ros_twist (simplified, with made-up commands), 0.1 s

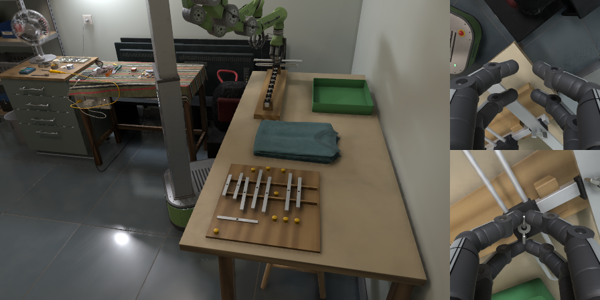R 562 124 132, 0 0 -100, 82 57 -1, 0, tips 18 -8 146, 18 7 146, -18 5 145, -18 -6 145. L 510 340 161, 0 0 -100, 92 40 0, 14, tips 18 15 146, 18 -15 147, -18 -16 147, -18 15 147. Base. Camera -250 -1777 827, 20 82 -54, 96 -26 -4

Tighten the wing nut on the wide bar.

right_twist: {linear: {x: 0.000, y: 0.000, z: 0.000}, angular: {x: 0.00, y: 0.00, z: 0.00}}
right_gripper: {position: 0.000}
right_thumb: {thumb_x: 0.000, thumb_y: 0.000, thumb_z: 0.000}
right_index: {index_x: 0.000, index_y: 0.000, index_z: 0.000}
right_middle: {middle_x: 0.000, middle_y: 0.000, middle_z: 0.000}
right_ring: {ring_x: 0.000, ring_y: 0.000, ring_z: 0.000}
left_twist: {linear: {x: 0.000, y: 0.000, z: 0.000}, angular: {x: 0.00, y: 0.00, z: 0.00}}
left_gripper: {position: 0.014}
left_thumb: {thumb_x: 0.000, thumb_y: 0.000, thumb_z: 0.000}
left_index: {index_x: 0.000, index_y: 0.000, index_z: 0.000}
left_middle: {middle_x: 0.000, middle_y: 0.000, middle_z: 0.000}
left_ring: {ring_x: 0.000, ring_y: 0.000, ring_z: 0.000}
cmd_vel: {linear: {x: 0.000, y: 0.000}, angular: {z: 0.00}}
